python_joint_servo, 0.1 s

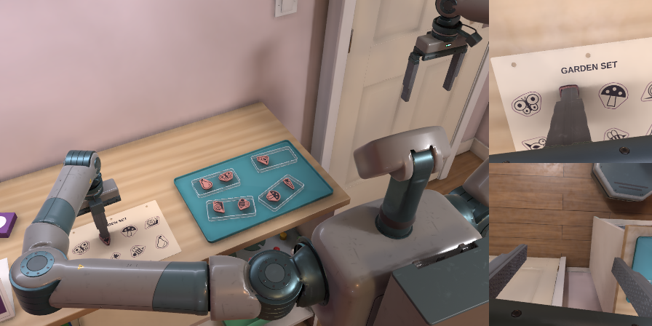R joints -8 134 23 107 135 -86 29, 455 -395 317, 0 0 -100, 0 100 0, 128. L joints 102 73 -104 98 -87 86 32, 546 530 20, 0 0 -100, 12 -99 0, 0. Torso joints 580. Base. Camera -389 473 1073, 68 -27 -68, -37 -93 0
right.servo_j([-0.145, 2.347, 0.405, 1.875, 2.355, -1.499, 0.501])
right.gripper.move(0.128)
left.servo_j([1.773, 1.276, -1.816, 1.714, -1.521, 1.505, 0.554])
left.gripper.move(0.000)
torso.move(0.580)
base.move(0.000, 0.000, 0.000)

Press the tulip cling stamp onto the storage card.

right.servo_j([-0.145, 2.348, 0.405, 1.874, 2.356, -1.499, 0.500])
left.servo_j([1.776, 1.278, -1.813, 1.714, -1.518, 1.512, 0.552])
